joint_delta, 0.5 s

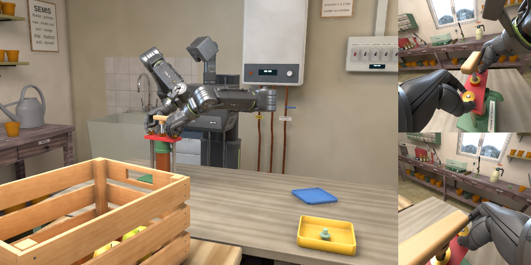R joints 134 -2 -129 93 95 -80 167, 561 -20 1039, 49 11 -87, 25 -97 2, 9, tips 8 24 104, 13 54 105, 6 37 53, -9 36 47, -18 35 42. L joints 99 36 -94 70 136 -67 -17, 573 89 1039, -40 -31 -86, -58 81 -2, 10, tips 16 -24 104, 12 -55 105, 6 -37 53, -9 -36 47, -18 -35 43. Torso joints 660. Base. Camera 1689 730 1302, -88 -43 -20, -43 90 1

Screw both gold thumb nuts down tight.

R519420442424621488522491t513517495i502482493m500500500r500500500l500500500 L485445520403525392390490t493484495i503518494r500500500l501501501 B500500500
